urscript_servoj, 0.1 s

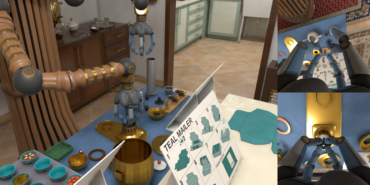R joints 27 60 -94 94 60 -89 24, 632 -9 796, 0 -1 -100, 71 70 0, 19, tips 0 -20 179, 19 -1 178, 0 18 178, -19 0 179. L joints 77 102 -100 135 91 -74 -4, 478 354 1025, 0 0 -100, -50 87 0, 40, tips 0 30 179, 30 0 178, 0 -30 178, -30 0 178. Torso joints 355. Base. Camera 1297 -897 1504, -50 74 -45, 83 55 -2
servoj([0.4712, 1.0519, -1.6408, 1.6443, 1.0390, -1.5495, 0.4176]) # right
rq_move(230) # right
set_thumb([0.000, -0.020, 0.179]) # right
set_index([0.019, -0.001, 0.178]) # right
set_middle([0.000, 0.018, 0.178]) # right
set_ring([-0.019, 0.000, 0.179]) # right
servoj([1.3461, 1.7768, -1.7522, 2.3518, 1.5876, -1.2989, -0.0648]) # left
rq_move(203) # left
set_thumb([0.000, 0.030, 0.179]) # left
set_index([0.030, 0.000, 0.178]) # left
set_middle([0.000, -0.030, 0.178]) # left
set_ring([-0.030, 0.000, 0.178]) # left
set_torso([0.355])
set_base([0.000, 0.000, 0.0000])

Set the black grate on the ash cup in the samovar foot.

servoj([0.4711, 1.0530, -1.6394, 1.6455, 1.0402, -1.5511, 0.4179]) # right
rq_move(226) # right
set_thumb([0.000, -0.021, 0.179]) # right
set_index([0.021, 0.000, 0.179]) # right
set_middle([0.000, 0.020, 0.179]) # right
set_ring([-0.021, 0.000, 0.179]) # right
servoj([1.3443, 1.7754, -1.7540, 2.3501, 1.5856, -1.2986, -0.0644]) # left
set_index([0.030, 0.000, 0.179]) # left
set_middle([0.000, -0.030, 0.179]) # left
set_ring([-0.030, 0.000, 0.179]) # left
set_base([0.000, 0.000, 0.0003])
